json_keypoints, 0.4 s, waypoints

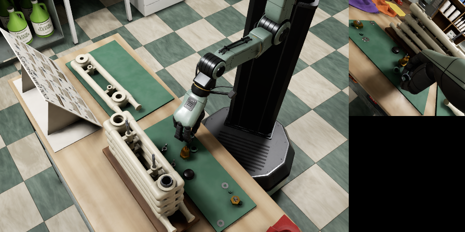R 512 -155 48, 0 0 -100, 95 -31 0, 22, tips 20 35 148, 31 76 150, 8 76 150, -13 48 74. Base. Camera 1227 77 1126, -56 -23 -79, -38 93 0
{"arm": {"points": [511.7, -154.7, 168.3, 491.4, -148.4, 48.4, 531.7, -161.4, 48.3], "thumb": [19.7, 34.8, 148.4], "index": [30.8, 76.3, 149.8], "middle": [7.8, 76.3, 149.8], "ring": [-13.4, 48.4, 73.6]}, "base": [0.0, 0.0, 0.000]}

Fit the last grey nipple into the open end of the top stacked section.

{"arm": {"points": [532.7, -196.6, 243.2, 519.9, -192.0, 123.2, 545.5, -202.1, 123.2], "thumb": [21.2, 52.5, 143.3], "index": [29.0, 66.5, 147.0], "middle": [7.7, 66.7, 146.6], "ring": [-13.5, 49.9, 69.2]}}
